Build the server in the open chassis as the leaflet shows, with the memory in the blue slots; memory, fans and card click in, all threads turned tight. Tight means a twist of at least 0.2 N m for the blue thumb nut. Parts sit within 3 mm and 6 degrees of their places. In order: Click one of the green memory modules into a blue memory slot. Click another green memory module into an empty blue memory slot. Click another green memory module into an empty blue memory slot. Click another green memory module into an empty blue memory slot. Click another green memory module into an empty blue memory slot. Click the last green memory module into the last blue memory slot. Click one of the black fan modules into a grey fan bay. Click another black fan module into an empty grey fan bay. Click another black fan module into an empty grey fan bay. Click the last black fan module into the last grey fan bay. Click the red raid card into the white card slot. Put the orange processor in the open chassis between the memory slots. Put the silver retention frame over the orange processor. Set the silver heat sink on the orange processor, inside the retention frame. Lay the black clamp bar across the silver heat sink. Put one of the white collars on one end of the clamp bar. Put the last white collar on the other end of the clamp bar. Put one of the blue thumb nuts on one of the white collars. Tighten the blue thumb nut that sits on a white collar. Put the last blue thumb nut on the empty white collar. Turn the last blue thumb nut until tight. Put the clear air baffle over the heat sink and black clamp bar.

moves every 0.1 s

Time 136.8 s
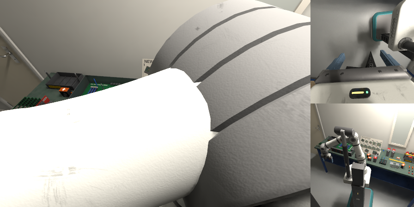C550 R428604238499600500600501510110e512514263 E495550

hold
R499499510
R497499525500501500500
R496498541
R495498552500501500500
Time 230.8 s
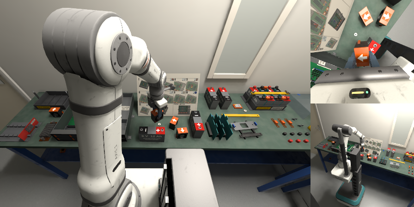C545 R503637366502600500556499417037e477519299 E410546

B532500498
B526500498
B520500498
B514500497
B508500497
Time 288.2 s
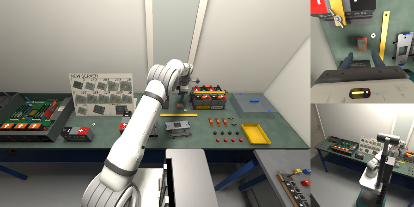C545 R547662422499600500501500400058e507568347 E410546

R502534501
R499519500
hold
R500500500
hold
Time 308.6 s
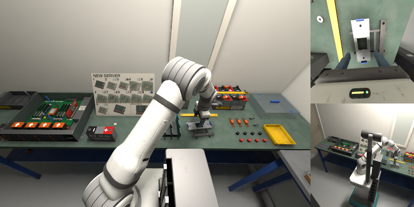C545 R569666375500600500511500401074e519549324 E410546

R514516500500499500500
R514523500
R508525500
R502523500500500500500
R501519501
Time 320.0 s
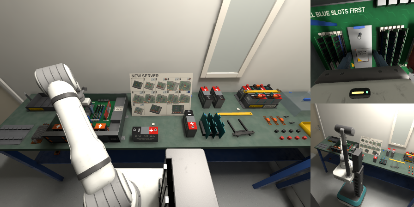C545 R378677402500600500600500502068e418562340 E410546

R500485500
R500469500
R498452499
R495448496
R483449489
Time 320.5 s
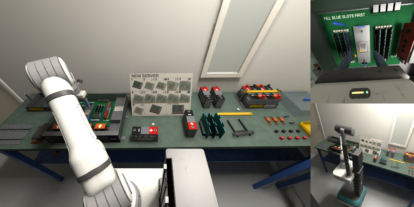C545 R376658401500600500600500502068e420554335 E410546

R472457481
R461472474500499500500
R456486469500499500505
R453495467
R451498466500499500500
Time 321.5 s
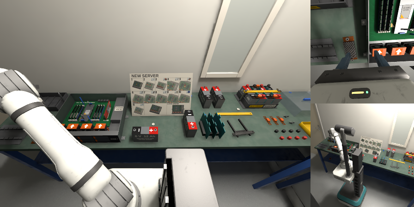C545 R330648370501600500600499504073e400556318 E410546

R455515469
R463529474500499501500
R474541481
R486542490
R495535496
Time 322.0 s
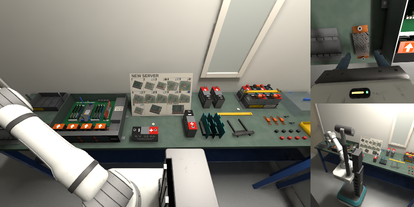C545 R316664360500600500600500505073e389568315 E410546

R499520500
hold
hold
hold
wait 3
R500508504500499500500
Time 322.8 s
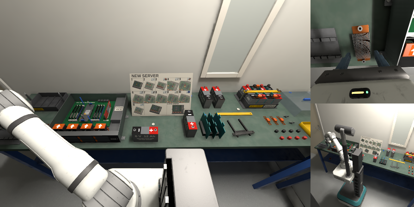C545 R316668360500600500600500505073e388571316 E410546

R500516508
R500523508
R500522505
R501521501
R500517501
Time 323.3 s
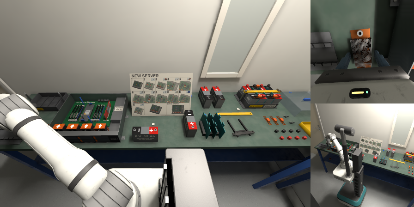C545 R316678363500600500600500506073e386578318 E410546

R500510500
R500503500500499500500
hold
hold
R500500500500500500478
hold
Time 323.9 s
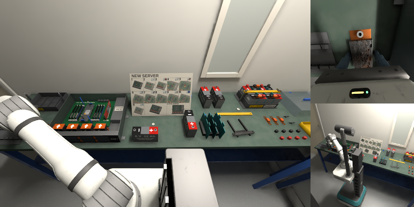C545 R316680363500600500600500507073e385579318 E410546

hold
hold
hold
hold
hold
R500499500500500500494
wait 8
R501484500
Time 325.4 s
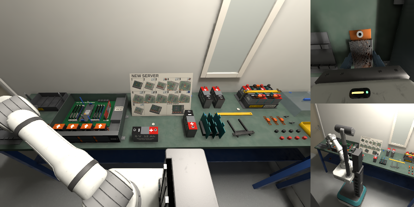C545 R316680363500600500600500507056e385579318 E410546

R501469500
R500452501
R502445501
R508443506500501500500
R518447511
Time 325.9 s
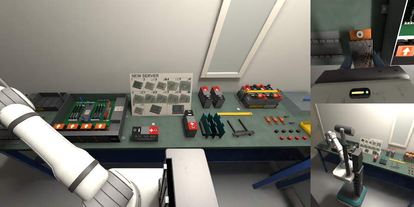C545 R317659364500600500600500507056e390568316 E410546

R531459519
R540472525500501500500
R546486530
R548494531500501500500
R548498531500501500500
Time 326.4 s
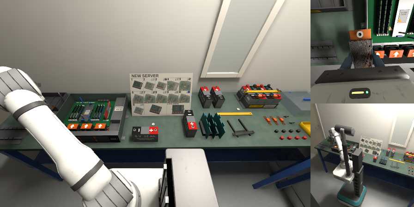C545 R337647376499600500600501505056e403555320 E410546

R549498530500502499500
R549498531
R549498531500501500500
R548498531500501500500
R548500530500502500500
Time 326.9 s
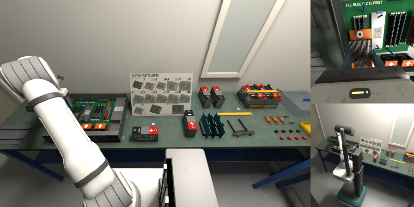C545 R362647392500600500600500503056e416549327 E410546

R544510528
R538520524
R525528515
R512527507
R503517501
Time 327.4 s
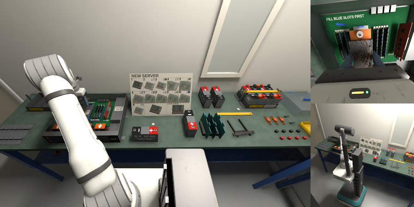C545 R378657402500600500600500502056e421552334 E410546

R500505500
hold
hold
hold
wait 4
R500504500
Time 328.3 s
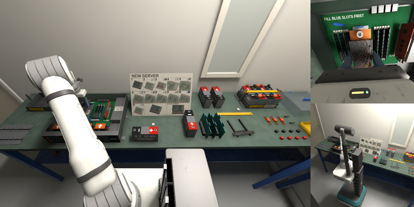C545 R378659402500600500600500502056e421553335 E410546

R501510500
R501516500
R500518501
R500521500
R500523500
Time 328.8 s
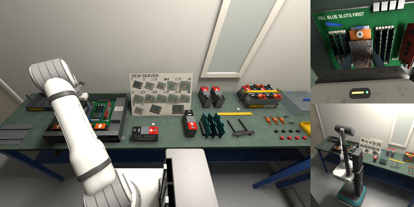C545 R378667402500600500600500502056e420557338 E410546

R500520499
R501514499
R501506500
hold
R500499500
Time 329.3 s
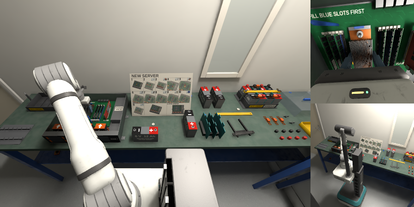C545 R378674402500600500600500502056e418561339 E410546

hold
R500500499501501500510
R500500500500501500509
R500501500500500500500
hold
hold
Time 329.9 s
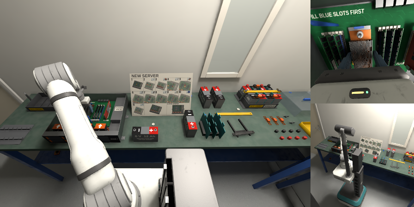C545 R378674402500600500600500501065e418561339 E410546

hold
R500485500
R501469500
R505453499500501500500
R511449497500503500500
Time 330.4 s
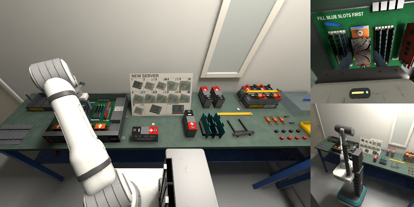C545 R378664402500600500600500501065e421555336 E410546

R524453494500506500500
R538462491500509500500
R550477488500512500500
R555489487500513500469
R557497486499513500500
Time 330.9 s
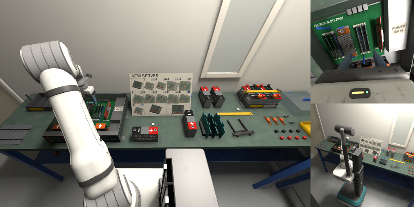C545 R398648397500600501599501484065e434539328 E410546

R557499486499513500500
R557500486500514499500
R557500486500514499500
R557499486500513499500
R557499487500513500500
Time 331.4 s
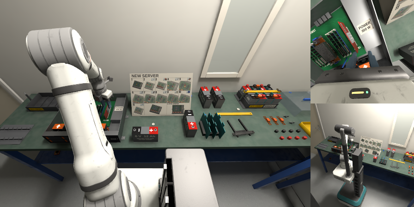C545 R427647390500600500592501462034e448530321 E410546

R557499486500513500500
R557500486500514500500
R557500486499513499500
R556500487499513499500
R551500488500512499500
